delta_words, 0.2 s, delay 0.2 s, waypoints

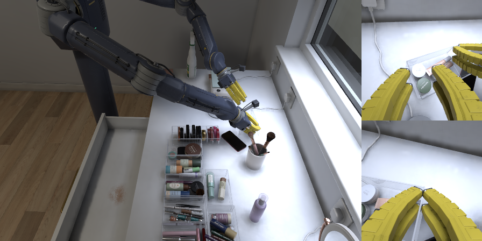R 348 838 817, 71 68 17, 17 6 -98, 0. L 306 794 972, 60 65 -47, -31 -36 -88, 36. Camera 1031, 0 69 72, 100 0 0

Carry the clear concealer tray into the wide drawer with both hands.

R left 1 away 1 cw 1 open 1 L right 10 down 40 near 5 tipnear 1 ccw 6 close 1
